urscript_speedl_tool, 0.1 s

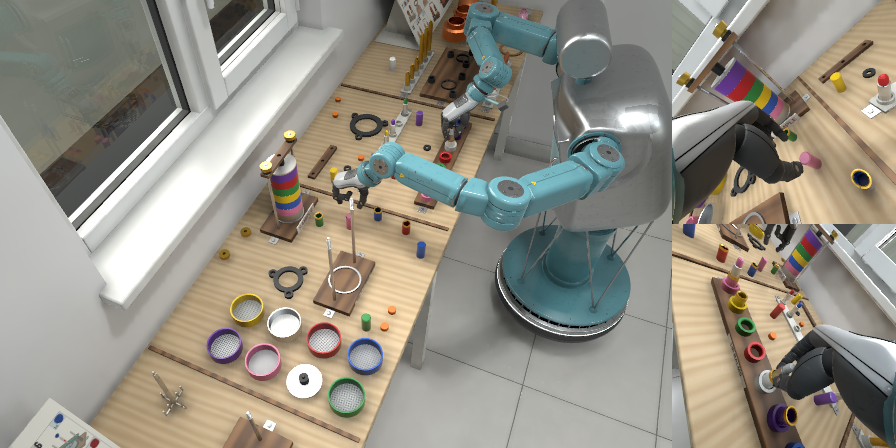R 291 1111 1271, -2 100 -1, -98 -2 -17, 0, tips 12 37 123, 16 60 125, 6 45 63. L -22 1077 982, -1 100 -1, 94 0 -34, 24, tips 15 -20 124, 16 -74 125, 7 -43 74. Base. Camera 1177, -4 76 64, 100 5 0

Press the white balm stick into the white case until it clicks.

speedl(in_tool([-0.005, 0.001, 0.000, 0.00, 0.00, 0.00]), a=5) # right
rq_move(255) # right
set_thumb([0.000, 0.000, 0.000]) # right
set_index([0.000, 0.000, 0.000]) # right
set_middle([0.000, 0.000, 0.000]) # right
speedl(in_tool([0.000, 0.000, 0.000, 0.00, 0.00, 0.00]), a=5) # left
rq_move(190) # left
set_thumb([0.000, 0.000, 0.000]) # left
set_index([0.000, 0.000, 0.000]) # left
set_middle([0.000, 0.000, 0.000]) # left
set_base([0.000, 0.000, 0.00])
